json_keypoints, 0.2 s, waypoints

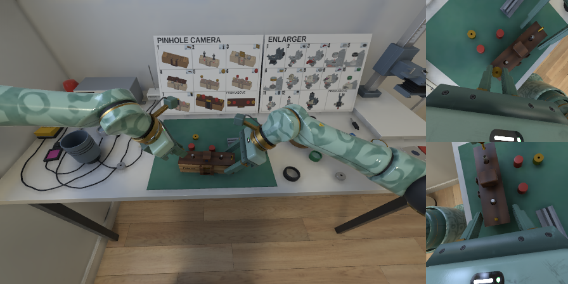R 504 -36 41, 1 61 -79, 100 -1 0, 66. L 505 111 86, 27 -39 -88, -82 -57 -1, 21. Base. Head 2 49. Camera 204 3 473, 65 2 -76, 4 -100 0
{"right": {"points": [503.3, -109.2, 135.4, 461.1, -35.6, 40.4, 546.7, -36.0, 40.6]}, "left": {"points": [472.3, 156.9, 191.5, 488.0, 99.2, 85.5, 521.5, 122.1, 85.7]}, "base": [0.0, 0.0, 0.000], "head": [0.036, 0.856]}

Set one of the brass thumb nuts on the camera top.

{"left": {"points": [471.9, 156.9, 185.9, 496.0, 105.0, 80.0, 512.5, 116.3, 80.1]}, "base": [0.0, -0.1, 0.000]}
